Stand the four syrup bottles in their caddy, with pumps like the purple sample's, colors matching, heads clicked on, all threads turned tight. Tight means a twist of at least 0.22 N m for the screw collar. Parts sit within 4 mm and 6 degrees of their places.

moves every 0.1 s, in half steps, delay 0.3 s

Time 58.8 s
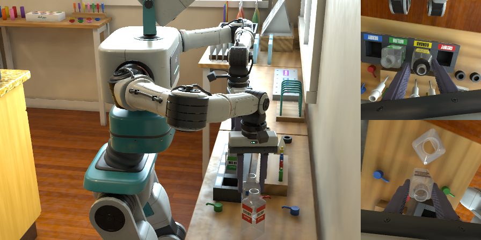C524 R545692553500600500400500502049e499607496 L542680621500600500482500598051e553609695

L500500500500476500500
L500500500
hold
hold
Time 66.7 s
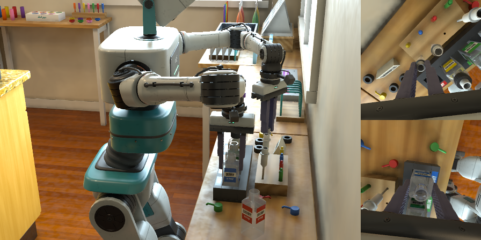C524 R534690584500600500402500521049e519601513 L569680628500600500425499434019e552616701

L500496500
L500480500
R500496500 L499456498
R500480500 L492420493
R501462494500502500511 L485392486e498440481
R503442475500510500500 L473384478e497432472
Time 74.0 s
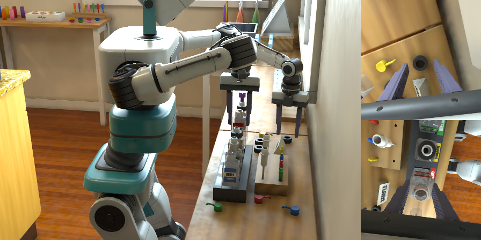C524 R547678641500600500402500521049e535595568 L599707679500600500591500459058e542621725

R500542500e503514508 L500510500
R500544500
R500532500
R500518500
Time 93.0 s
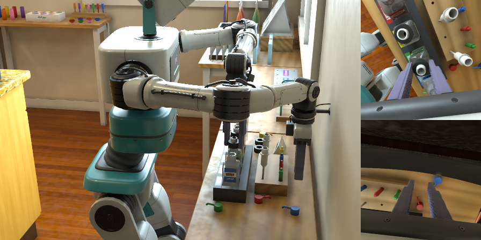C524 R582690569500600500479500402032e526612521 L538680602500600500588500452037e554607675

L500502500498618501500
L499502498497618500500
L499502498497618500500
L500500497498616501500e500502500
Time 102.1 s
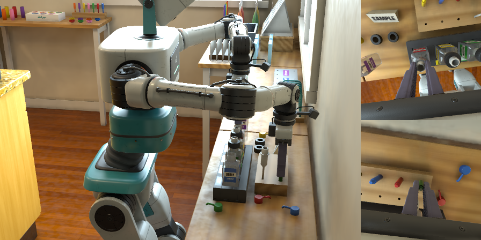C524 R573698587500600500479500402011e530614528 L546676640500600500479500402019e547610716

R500478500 L500500500500500500515
R498450501 L500498500
R494418509
R489396521
R471392542 L500500500
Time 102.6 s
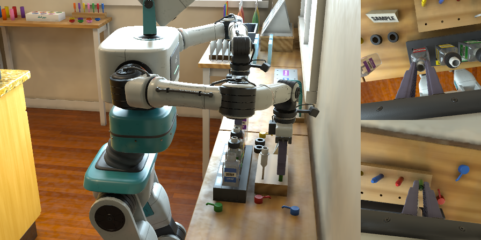C524 R573697587500600500479500402011e530614528 L546676640500600500479500402019e547610716

R452404559 L500498500
R428422564 L502484503500494500500
R409436556 L507470510500484500524
R397444533 L518462524500460500500e484472522
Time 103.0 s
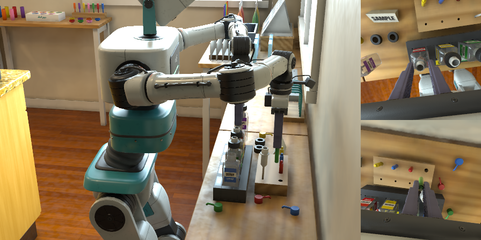C524 R569673593501600500479500402011e530604529 L546676640500600500479500402034e547610716

R396448511e478460484 L529466538500432500500
R415460497e477466480 L537498549500412500500
R444474492 L542536559501398502500
R472488493 L544568562501394502500
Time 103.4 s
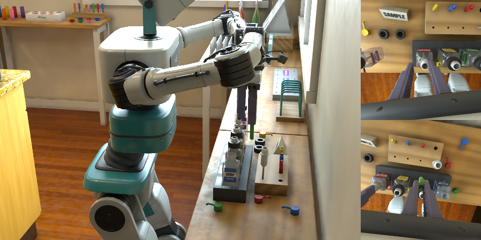C524 R549659603501600500479500402011e528594532 L549669644500600500501500400034e545606718

L547586562502392499500
L546594561502392499500
L546594561500394500500e477536530
L545590559500398500500e478530524
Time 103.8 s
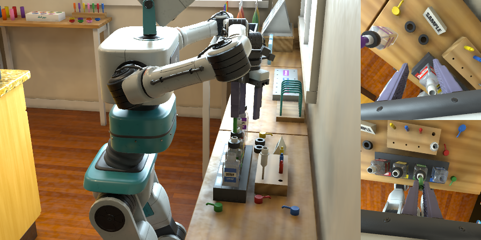C524 R538654602500600500479500402011e525589528 L558679657499600500570500429058e539609728

L539582555502404499500e483528518
L529562541502428499500
L519540526500454497500
L510518513500476497500
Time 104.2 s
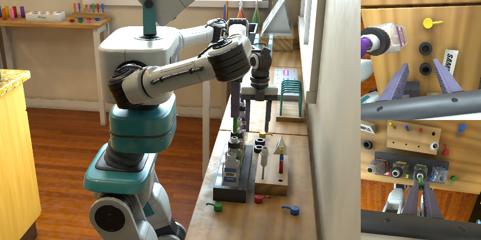C524 R538654602500600500479500402011e525589528 L567697668499600500600501491058e534617735

hold
hold
hold
R500510503 L502514499
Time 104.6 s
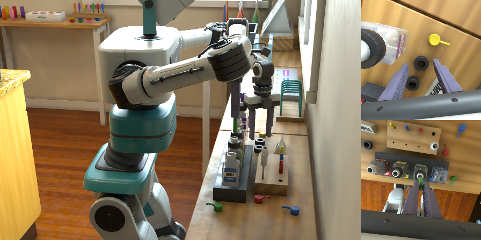C524 R538654602500600500479500402011e525589528 L572707675500600500595500531058e532621736

R500520503 L502528499
R500530503 L500528500
R500536500 L500522500500500500472
R500542500
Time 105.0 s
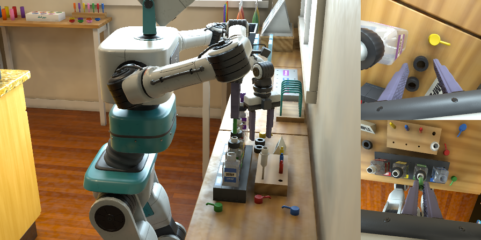C524 R538656602500600500479500402011e525590528 L572709675500600500595500531058e533622736

R500548500
R499556498
R499556498 L500502500
R499542498
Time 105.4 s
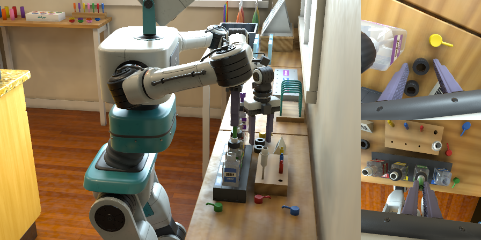C524 R538663603500600500479500402011e526593528 L572712675500600500595500531054e533624736

R499528498
L500502500500500500492
hold
hold
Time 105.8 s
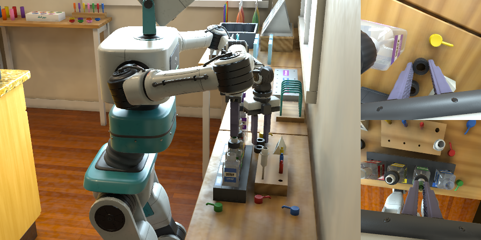C524 R538670603501600500479500402011e528597528 L572712675500600500595500531036e533624736

R499506498501500502515 L495484494500486500500
R499500498 L488464484500468500500
L477438467500438500500
R500500500 L467422453501412502500e513470490
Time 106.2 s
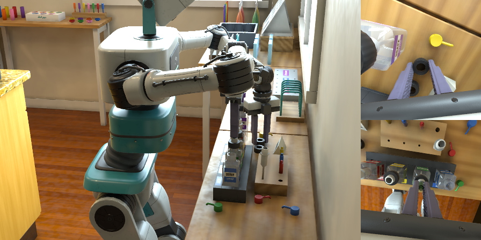C524 R538671603501600500479500402011e528598528 L572712675500600500595500531036e533624736

Re500500500 L462416446501398502500e520466480
R502498499 L461416445500392503500e520470477
R503488498 L458416444498388501500e521470474
R511476494500500500514 L458416444498388501500e523462467
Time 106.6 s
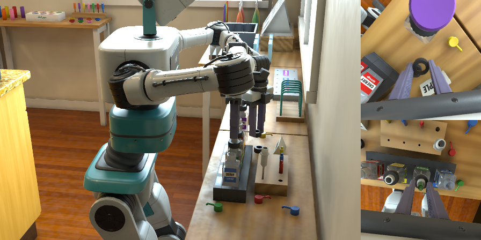C524 R538671603500600500479500402026e528598528 L566698667501600500566499575036e534620735

R531476481 L458420444498388501500e524456459
R556484468 L459422443500388503500e525454453
R576510455 L459432443500390503500e522454453
R585534450 L460446447500396500500
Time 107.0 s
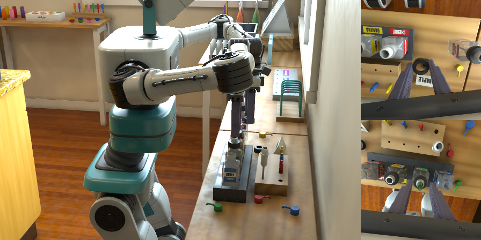C524 R540668602500600500479500402040e527597528 L557679654501600500488500599036e539612729

R570538460 L470462460500420500500
R548526474e500508497 L481476474498446501500
R523512487 L490490487498472501500
hold
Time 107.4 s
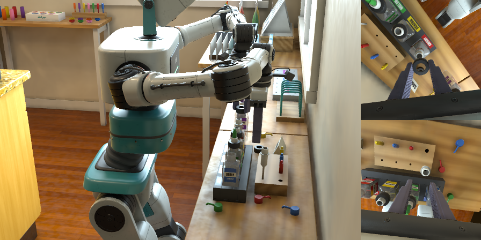C524 R554670593499600501479500402040e526601524 L549666644501600500426500568036e544602719

R500502500
hold
hold
hold
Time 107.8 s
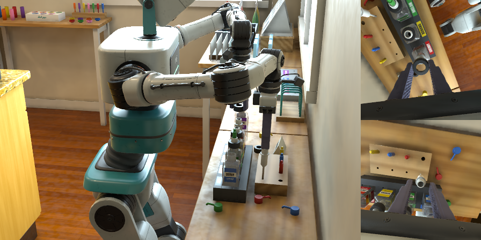C524 R561674589499600501479500402040e526602523 L546663640500600500412500547036e545599715

hold
R498498501
hold
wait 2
R500514500 L501516502
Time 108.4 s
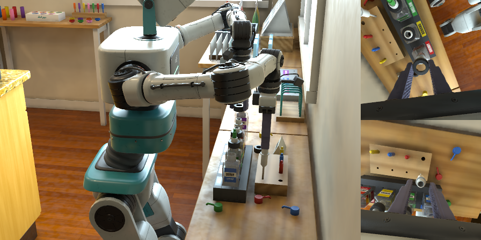C524 R561674590500600500479500402040e526602523 L546663640500600500412500547036e545599715

R500528500 L501532502
R498530501 L500548500
R498522501499500498474 L500556500
R500512500 L498548501
L498532501
